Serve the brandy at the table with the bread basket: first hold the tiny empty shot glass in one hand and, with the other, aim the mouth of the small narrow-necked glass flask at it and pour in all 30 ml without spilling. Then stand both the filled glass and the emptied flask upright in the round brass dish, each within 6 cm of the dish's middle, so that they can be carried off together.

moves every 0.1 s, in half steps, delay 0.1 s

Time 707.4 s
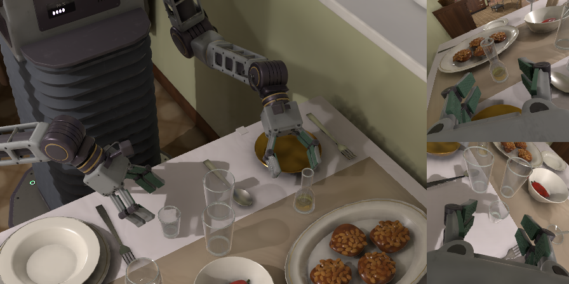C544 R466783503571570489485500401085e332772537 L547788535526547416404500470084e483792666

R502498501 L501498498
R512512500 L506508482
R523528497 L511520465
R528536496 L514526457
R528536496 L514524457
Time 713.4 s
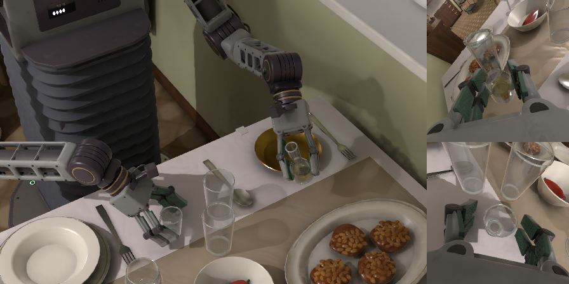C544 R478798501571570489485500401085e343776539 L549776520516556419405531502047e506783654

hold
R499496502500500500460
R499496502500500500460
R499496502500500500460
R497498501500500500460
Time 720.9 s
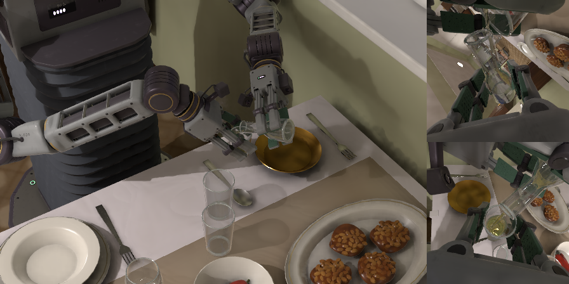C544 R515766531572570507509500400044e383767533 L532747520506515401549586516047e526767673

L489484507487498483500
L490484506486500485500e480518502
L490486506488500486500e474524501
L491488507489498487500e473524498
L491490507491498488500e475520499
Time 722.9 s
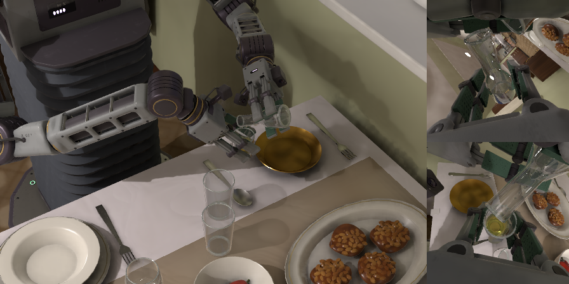C544 R518769534570570513518500402044e385767533 L532746529511505401542590509047e511777680

R527526525498476499500 L512526558507496562500
R529526529500474500500 L510526557506496564500
R531526530501474498500 L510526557508496565500
R532524533501474498500 L510526557508498565500
R532526533500472500500 L509526559508498565500
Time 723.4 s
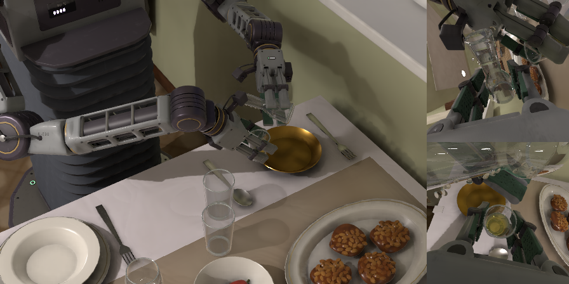C544 R528778542565569530542500409044e393764535 L535754545507518402482597516047e503777693

R532526533500472500500e549484519 L509526559511496564500
R531524530500476500500e550484522 L509528559514494564500
R529526529500476500500e550478522 L509528559514494564500
R528524528498478499500e547476523 L509528559515492565500
R524524526498480499500 L509528559516490563500
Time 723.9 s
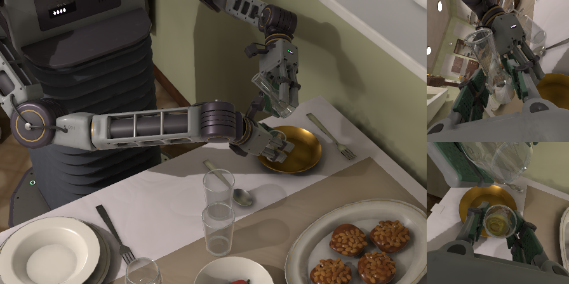C544 R537785549556570545562500421044e404760540 L538762560498530405433571524047e498776701

R521526524500482500500 L509528559518490560500
R517526519500486500500 L509528559519488558500
R512524514498490499500 L510526554519486555500
R507520509498494499500 L507522548518486548500
R501516505500496500500 L506518541516486540500
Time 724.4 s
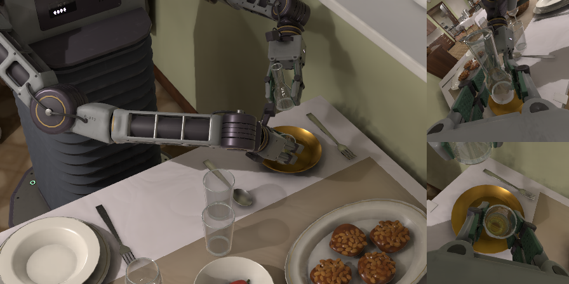C544 R543794554549570552572500431044e415754546 L542770577488543411404516521047e493773709

R500514504 L506514534513488533500
R499506502 L502508520508494518500
L499500506
R496498500
hold
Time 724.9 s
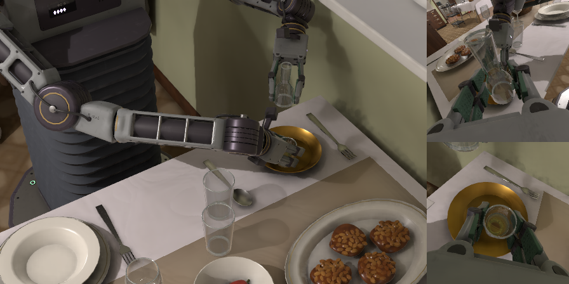C544 R543796555549570552573500432044e416753547 L543773581486547413401500516047e492771710

hold
R497498501500500500519 L498498499
R496496500 L498500496
R489480491 L500502493
R481462482 L502504489
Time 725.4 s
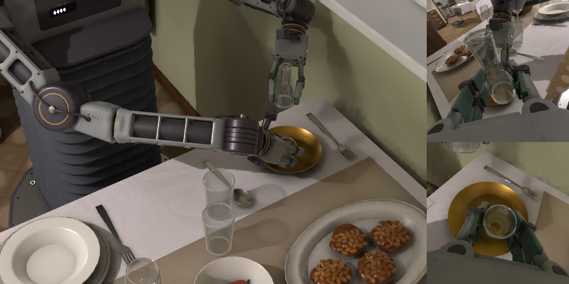C544 R542795554549570552573500432047e415754546 L543774580486547413401500516047e493772710

R473442470 L502512480
R467432462 L505520473
R464430458 L505528468
R465432456 L506536466500498500500
R469438461e490488478 L506542471
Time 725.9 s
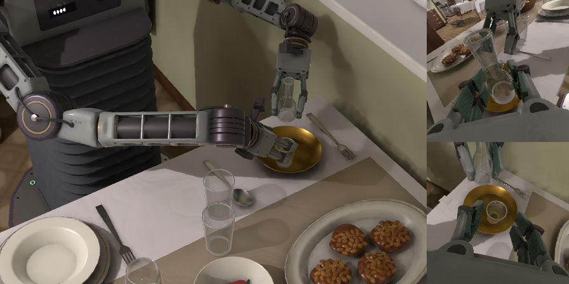C544 R534778544549570552573500431063e408752536 L545781572486547413401500516047e497773705

R474450469 L504544477
R481462477 L503542483
R486470480 L500536488
R489480487 L499530495
R491486492 L499526497
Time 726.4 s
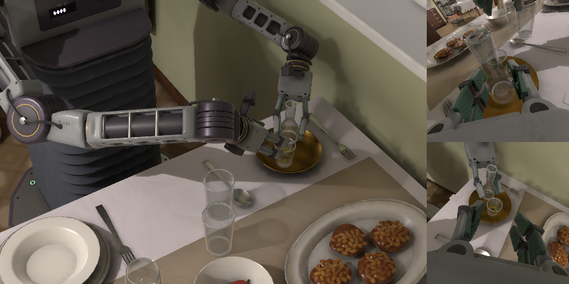C544 R529769537549570552573500432063e406750532 L546793568486547413401500515047e496776701

R493490496 L498522499
L497514501
R496496500 L497506501
hold
hold
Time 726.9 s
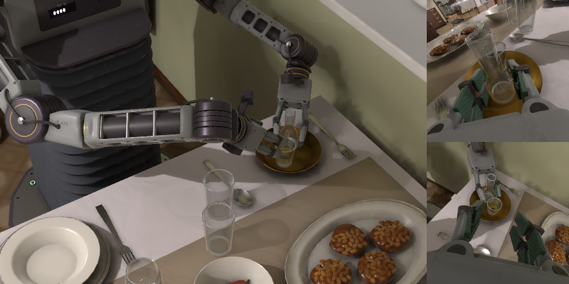C544 R529768536549570552573500432063e405750532 L546796567487547413401500515047e496777700

hold
L496502502500500500515
hold
L497498501
hold
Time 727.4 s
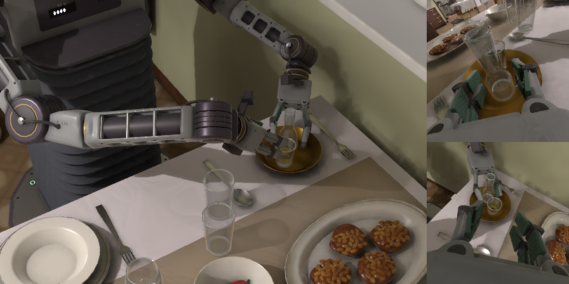C544 R529768536549570552573500432063e405750532 L546797568486546412401500515062e495777701

L499488506
L499476521
L499462534e494490518
L494448545e489488526
R497496501500500500540 L485440554500500500540e484482535
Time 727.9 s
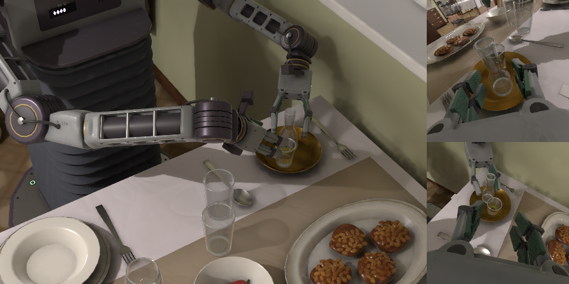C544 R529768536549570552573500432063e405750532 L546790574487547412401500515062e493775706

R497496501500500500540 L475438557500500500540e475480539
R497496501501500498540 L469442553500500500540e470482536
R497498501501500498535 L463448548500502500540e466486531
L460456541500502500523
L459464534
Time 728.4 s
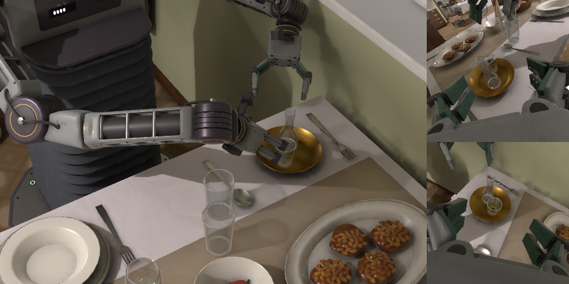C544 R529768536549569553573500432112e405750532 L538776589487547413401501515112e483770716

L468476523
L483488509
hold
hold
hold
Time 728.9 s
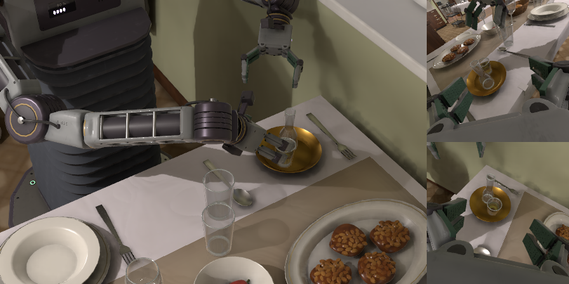C544 R529768536549569553573500432112e405750532 L534773591486547413401500516111e480769718

hold
hold
hold
L499496502
hold
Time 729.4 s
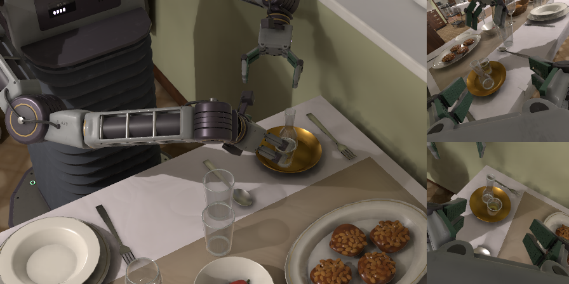C544 R529768536549569553573500432112e405750532 L534773592486547413401500516111e480769718

L497496501
hold
hold
hold
hold
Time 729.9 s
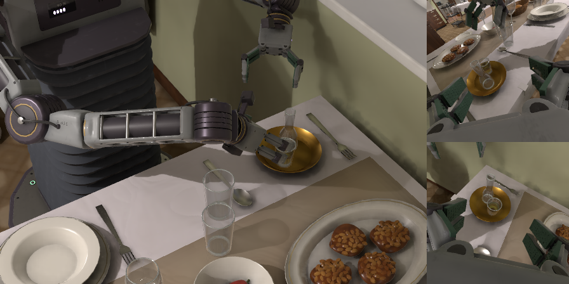C544 R529768536549569553573500432112e405750532 L534773592486547413401500516111e480769718

hold
hold
hold
hold
hold
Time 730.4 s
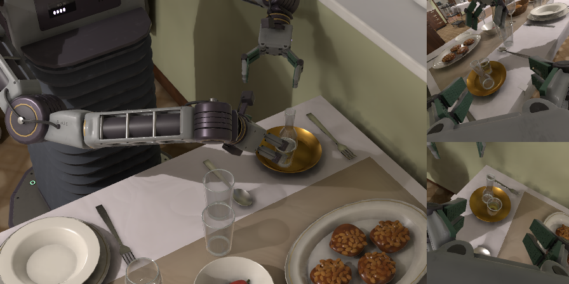C544 R529768536549569553573500432112e405750532 L534773592486547413401500516111e480769718

done
